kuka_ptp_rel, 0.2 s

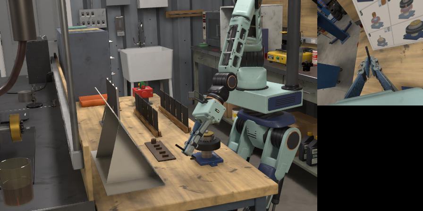R joints -48 40 -14 113 31 -17 13, 587 318 941, 70 19 -69, 1 -96 -27, 6. Torso joints 391. Base. Camera 1286 1398 1419, -47 -85 -24, -87 49 -5

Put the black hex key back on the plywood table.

PTP_REL {A1 3.06, A2 0.34, A3 -0.01, A4 -3.71, A5 -8.99, A6 10.74, A7 -7.42}
GRIP(0.3)
